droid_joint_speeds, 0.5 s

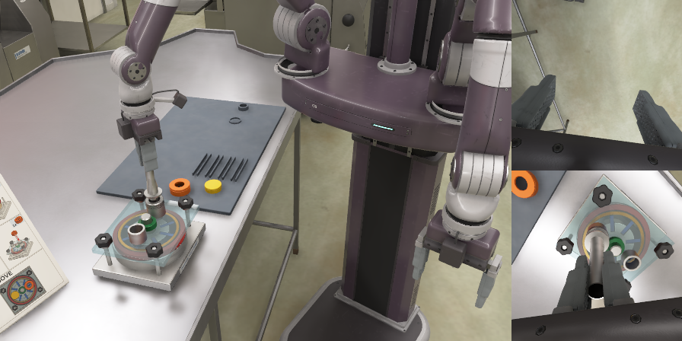R joints 21 26 30 88 0 36 0, 445 -333 1029, 0 0 -100, 35 94 0, 18. L joints 21 26 27 108 0 19 -21, 377 311 993, 0 0 -100, 0 100 0, 94. Torso joints 828. Base. Camera 1026 430 1630, -64 -52 -56, -61 79 -3

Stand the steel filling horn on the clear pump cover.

[0.00, 0.03, 0.01, -0.02, 0.00, -0.03, 0.00, 1.00, 0.00, 0.00, 0.00, 0.00, 0.00, 0.00, 0.00, 0.00, 0.000, 0.000, 0.000, 0.000]
